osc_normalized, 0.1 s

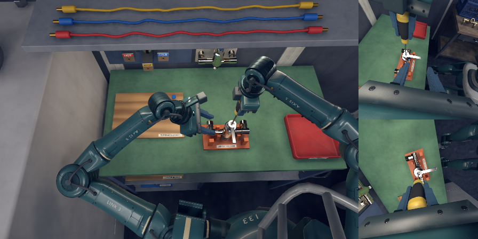R 472 94 303, 0 0 -100, -99 -15 0, 29. L 390 189 306, 15 -72 -68, -98 -21 0, 46. Base. Camera 88 240 994, 40 7 -91, 19 -98 1

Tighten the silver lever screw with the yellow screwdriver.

[0.000, -0.001, 0.015, -0.001, -0.002, -0.171, 1.00, 0.000, 0.000, 0.000, 0.000, 0.000, 0.000, 0.17, 0.000, 0.000, 0.000]
